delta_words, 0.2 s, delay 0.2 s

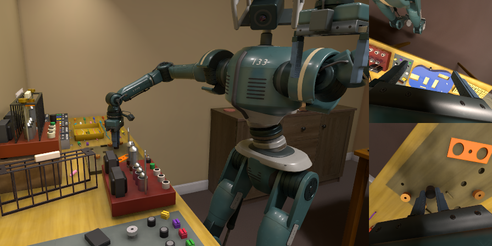R -312 406 1163, 0 100 0, -10 0 -100, 24. L 273 28 519, 0 100 0, 56 0 -83, 110. Base. Camera 437, 1 25 97, 100 -2 0

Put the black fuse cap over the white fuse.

R right 35 up 42 near 46 ccw 2 close 24 L right 0 B500500500
